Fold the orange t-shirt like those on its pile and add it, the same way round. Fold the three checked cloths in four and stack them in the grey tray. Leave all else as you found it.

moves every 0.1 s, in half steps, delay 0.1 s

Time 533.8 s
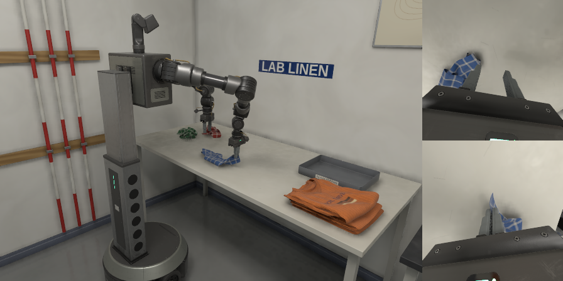C520 R540669658500600500430500428002e543557613 L495652736500600500557500582050e442557751

R494500557500488500500 B500500474
R496498556500490500500 B500500474
R496498556500490500500 B500500475
R496500556500490500500 L499498502 B500500475
R495500556500490500500 B500500475
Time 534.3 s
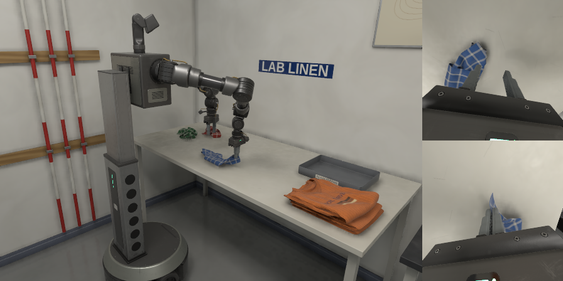C520 R540669658500600500430500428002e540558611 L502653726500600500564500577050e451557746

R495500554500490500500 L497500503 B500500477
R495498554501490498500 L497500503 B500500477
R498498552501490498500 L497500503 B500500478
R497500550500490500500 L499498504 B500500479
R497500548500490500500e498498552 L499500504500498500500 B500500480
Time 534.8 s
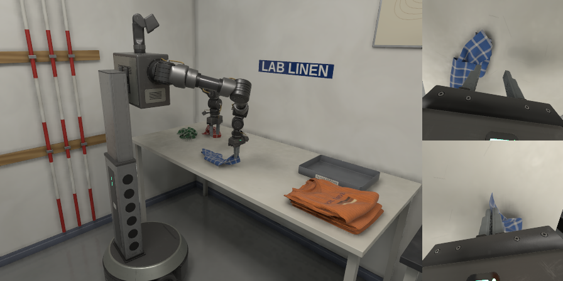C520 R540669658500600500430501428002e536560611 L507652717500600500570500571050e458557742

R495500547500490500500 L498500506 B500500481
R497498544500492500500 B500500482
R498500542500492500500 L496500505 B500500483
R496500539500494500500 L496500505 B500500484
R497500537500494500500 L496500505500498500500 B500500486
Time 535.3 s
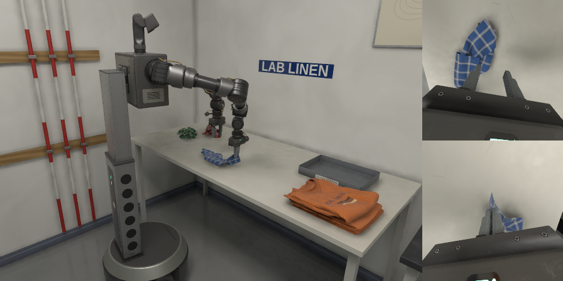C520 R540669659500600500431500427002e533560612 L511652710500600500575500566050e464557738

R496500535500494500500 L498498506 B500500487
R497498533500494500500 L496498505 B500500488
R498498529500494500500 L498500506 B500500490
R499498527500494500500 L496500505500498500500 B500500491
R497500525 L497500508 B500500493
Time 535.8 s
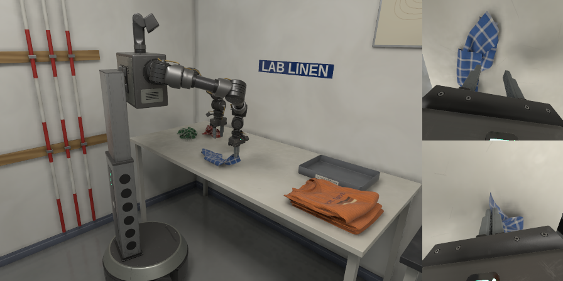C520 R540669661500600500432500427002e530561614 L512652706500600500577500564050e467557736

R497500520500496500500 L495500507 B500500494
R498500518 L497500508500498500500 B500500496
R499500515 L497500508 B500500497
R500500513500498500500 L497500508
R499500508 L495500507500498500500
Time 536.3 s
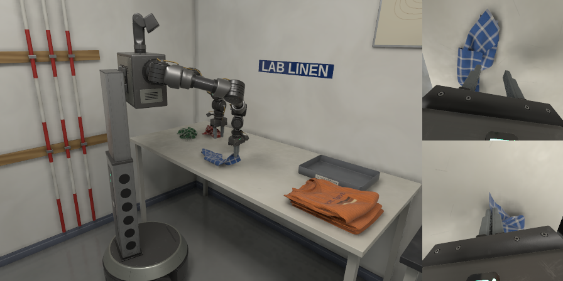C520 R539669662500600500432500426002e529561615 L513652705500600500577500564050e468557737

R500500506
R501500504500498500500 L497500503
R499500504
L499500502
hold
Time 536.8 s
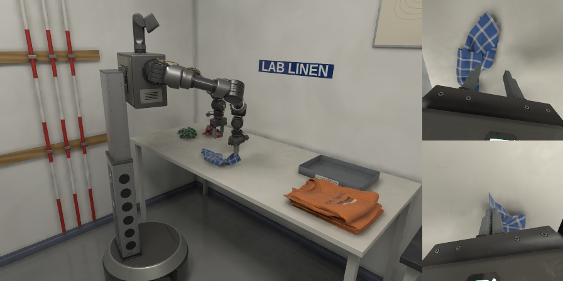C520 R539669664500600500434500425002e529561617 L512652706500600500576500565050e468557738

hold
L498506495
L495512490
L492526480
L489536472500498500500
L488546464
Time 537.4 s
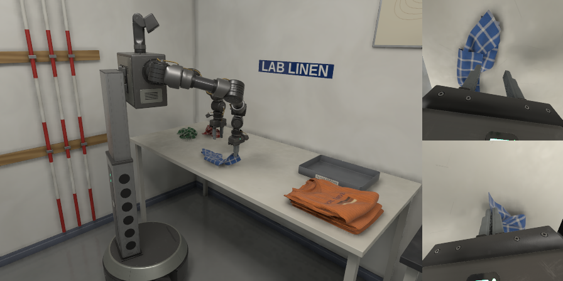C520 R539669664500600500434500425002e529561617 L511656704500600500576501565050e468560736

L486548463
L488548464501498498500
L487544465
L491534473
L494522483500498500500
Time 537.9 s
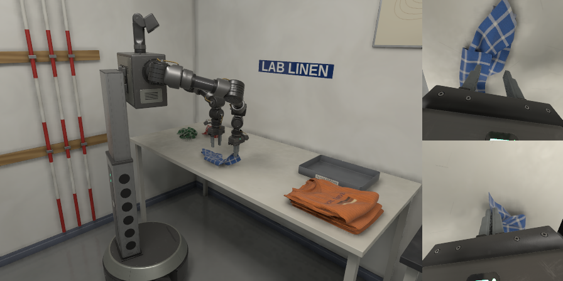C520 R539669664500600500434500425002e529561617 L508666696500600500575500566050e467567729

L496510492
hold
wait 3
L500500500
L500502500
L499506502503500497500
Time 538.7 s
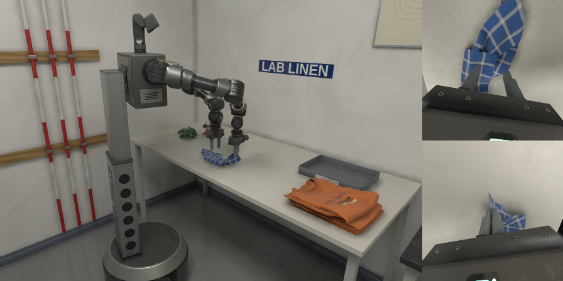C520 R539669664500600500434500425002e529561617 L508669694500600500575500566050e466569727

L497512503507500494492
L494520504510500489500
L493528506514500484483
L495532507518500479500
L498532506518500481500
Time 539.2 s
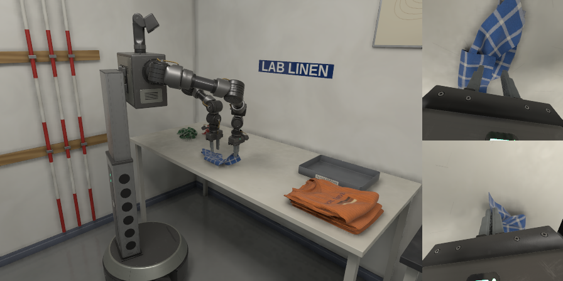C520 R539669664500600500434500425002e529561617 L507672695507600506574491566033e465571727

L499530502511500487500e489530490
L500528500e488530491
L499526502e489526494
L499522502e490522492
L500518500
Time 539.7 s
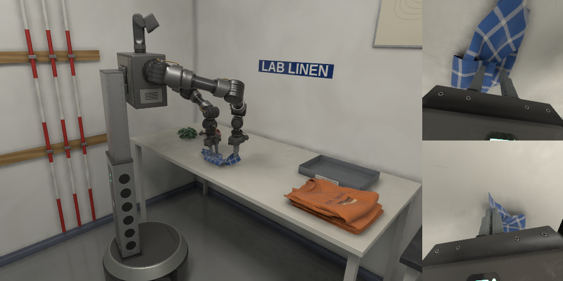C520 R539669664500600500434500425002e529561617 L507680696516598514573479565033e463578725

L498514499
L500508500500500500497
L500504500500500500496
L500500500500500500509
hold
